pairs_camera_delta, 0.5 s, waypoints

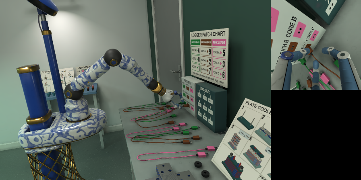R 302 97 1316, 79 54 28, -59 80 9, 40, tips 0 -27 146, 25 13 146, -24 14 146. Base. Camera 547, -10 -96 -26

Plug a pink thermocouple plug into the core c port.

position x=-62 y=+67 z=-154 rotation rx=+0.9 ry=+1.2 rz=-2.0 grip=+1 thumb thumb_x=+0 thumb_y=-1 thumb_z=+0 index index_x=+0 index_y=+1 index_z=+0 middle middle_x=+0 middle_y=+0 middle_z=+0 | base forward=+0 left=+0 turn_left=+0.0
